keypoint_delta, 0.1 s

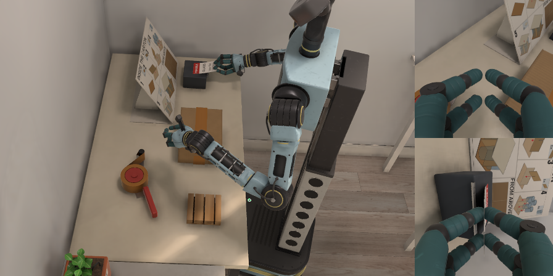R 129 1507 1708, -95 31 4, -31 -95 2, 0, tips 19 -5 130, 19 6 130, -19 6 130, -19 -6 130. L -59 1384 1175, -50 57 65, 79 0 61, 2, tips 18 9 131, 19 -10 131, -19 -10 131, -19 9 131. Base. Camera 1609, 4 77 64, 100 -6 0

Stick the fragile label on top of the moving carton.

R510462493498499497499499498t500508497i500487493m500486493r500513494 L512504527558501525543500533i500500500m500500500r500500500 B500500500
